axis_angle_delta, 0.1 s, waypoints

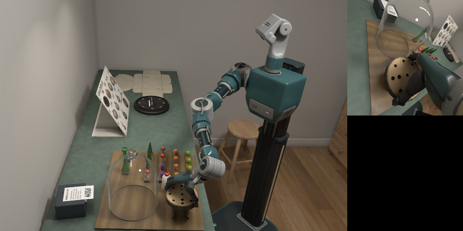R 612 73 96, 0 0 -100, 24 -97 0, 96, tips 16 -23 117, 21 118 116, 4 118 118, -13 115 116, -28 109 99. Base. Camera 1236 729 965, -57 -67 -49, -78 62 6

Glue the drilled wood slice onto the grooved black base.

position: -4.8 -6.2 7.5; rotation: 0.04 1.00 -0.09 0.2; thumb: -0.3 1.9 0.6; index: -0.1 -1.5 0.6; middle: 0.0 -1.1 0.3; ring: 0.1 -0.4 0.2; little: 0.0 0.0 0.0
base: 0.0 0.0 0.0
